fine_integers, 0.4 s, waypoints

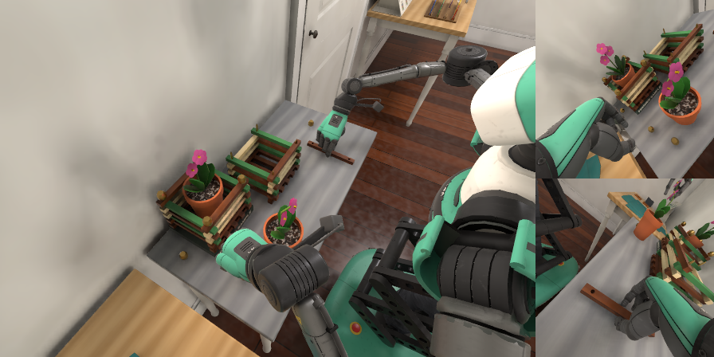R 469 -148 816, 0 0 -100, -8 100 0, 11, tips 15 29 124, 15 65 125, 6 43 74, -10 41 66, -21 39 60. L 381 380 1002, 0 0 -100, -98 17 0, 11, tips 15 -28 124, 15 -66 126, 6 -43 74, -10 -40 66, -21 -39 60. Base. Camera 242 513 1514, 37 -49 -79, -80 -60 0
46866,-14819,81575,-1185,31388,50,1051,1491,2879,12404,1518,6549,12542,627,4312,7390,-964,4071,6584,-2148,3922,5954,38125,38011,100216,20169,-24060,2,1131,1535,-2822,12447,1503,-6598,12555,620,-4309,7386,-981,-4003,6601,-2143,-3868,5971,0,0,0

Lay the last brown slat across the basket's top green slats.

46861,-14843,81582,-1180,31389,48,351,1490,3279,12404,1573,5916,12550,604,4291,7350,-969,4097,6575,-2150,3930,5972,38126,38007,100215,20169,-24061,-2,1187,1548,-2890,12449,1539,-6495,12548,632,-4330,7373,-985,-4013,6565,-2120,-3863,5976,-1,9,-2
